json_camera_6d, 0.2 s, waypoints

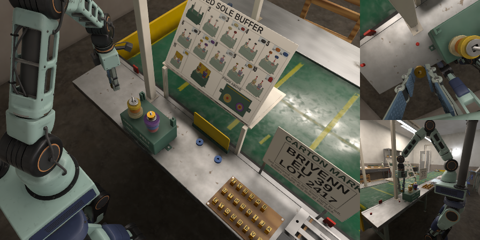R -257 -145 1183, -1 56 83, 49 72 -48, 28. Base. Camera 1060, 0 -57 -82
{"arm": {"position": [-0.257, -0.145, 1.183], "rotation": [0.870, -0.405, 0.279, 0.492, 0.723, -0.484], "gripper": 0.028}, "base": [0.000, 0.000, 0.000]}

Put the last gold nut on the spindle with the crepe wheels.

{"arm": {"position": [-0.226, -0.141, 1.143], "rotation": [0.871, -0.403, 0.282, 0.492, 0.720, -0.490], "gripper": 0.017}, "base": [0.000, 0.000, 0.000]}
